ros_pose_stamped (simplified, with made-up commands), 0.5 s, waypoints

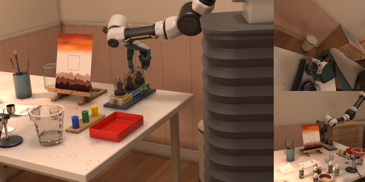R 390 -524 844, 0 0 -100, -68 -74 0, 49, tips 15 15 124, 24 78 125, 6 79 126, -10 40 66, -21 39 60. Base. Camera 205 1306 1338, 10 -95 -31, -99 -9 -6
pose: {position: {x: 0.3903, y: -0.5236, z: 0.8444}, orientation: {x: 0.931, y: -0.364, z: 0.001, w: 0.000}}
gripper: {position: 0.0485}
thumb: {thumb_x: 0.0152, thumb_y: 0.0151, thumb_z: 0.1243}
index: {index_x: 0.0241, index_y: 0.0784, index_z: 0.1254}
middle: {middle_x: 0.0058, middle_y: 0.0788, middle_z: 0.1257}
ring: {ring_x: -0.0095, ring_y: 0.0400, ring_z: 0.0656}
little: {little_x: -0.0214, little_y: 0.0393, little_z: 0.0597}
base: {forward: 0.0000, left: 0.0000, turn_left: 0.000}

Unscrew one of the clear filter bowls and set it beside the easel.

pose: {position: {x: 0.3908, y: -0.5241, z: 0.8437}, orientation: {x: 0.942, y: -0.335, z: 0.000, w: 0.000}}
gripper: {position: 0.0401}
thumb: {thumb_x: 0.0152, thumb_y: 0.0201, thumb_z: 0.1243}
index: {index_x: 0.0241, index_y: 0.0734, index_z: 0.1254}
middle: {middle_x: 0.0058, middle_y: 0.0728, middle_z: 0.1257}
little: {little_x: -0.0212, little_y: 0.0393, little_z: 0.0598}
base: {forward: 0.0000, left: -0.0001, turn_left: 0.000}
